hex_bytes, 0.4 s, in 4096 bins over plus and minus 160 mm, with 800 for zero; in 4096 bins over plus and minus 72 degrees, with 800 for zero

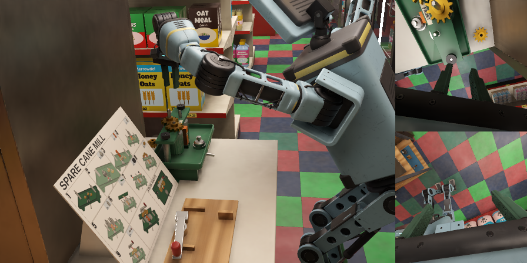R 374 442 1816, 0 100 0, 42 0 91, 110. L -124 508 1443, 0 100 0, -77 0 63, 33. Base. Camera 741, -3 44 90, 100 7 0

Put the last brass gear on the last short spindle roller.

80080080080080080000096997989F7F88468E09BD800800800
